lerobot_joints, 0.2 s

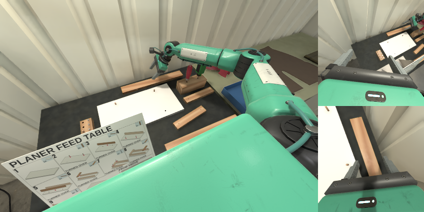R joints 71 48 -82 78 -83 53 -58, 729 -271 104, 30 46 -84, 95 -22 22, 75. L joints 17 99 6 118 -66 61 -7, 512 402 454, 57 -41 -71, -58 -81 0, 110. Torso joints 707. Base. Head -25 55. Camera 120 -30 647, 52 -25 -82, -43 -91 0
{"right_j1.pos": 71.0, "right_j2.pos": 48.1, "right_j3.pos": -81.6, "right_j4.pos": 78.5, "right_j5.pos": -83.1, "right_j6.pos": 52.6, "right_j7.pos": -57.7, "right_grip.pos": 68, "left_j1.pos": 17.1, "left_j2.pos": 99.4, "left_j3.pos": 5.6, "left_j4.pos": 117.6, "left_j5.pos": -65.6, "left_j6.pos": 60.8, "left_j7.pos": -6.9, "left_grip.pos": 100, "t1.pos": 706.5, "forward.pos": 0.0, "left.pos": 0.0, "turn_left.pos": 0.0, "pan.pos": -25.2, "tilt.pos": 54.6}

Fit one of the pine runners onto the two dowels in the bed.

{"right_j1.pos": 72.9, "right_j2.pos": 43.5, "right_j3.pos": -83.0, "right_j4.pos": 70.1, "right_j5.pos": -81.1, "right_j6.pos": 62.0, "right_j7.pos": -63.8, "right_grip.pos": 68, "left_j1.pos": 17.2, "left_j2.pos": 99.4, "left_j3.pos": 5.6, "left_j4.pos": 117.6, "left_j5.pos": -65.6, "left_j6.pos": 60.8, "left_j7.pos": -6.9, "left_grip.pos": 100, "t1.pos": 706.5, "forward.pos": 0.0, "left.pos": 0.0, "turn_left.pos": 0.0, "pan.pos": -25.2, "tilt.pos": 54.6}
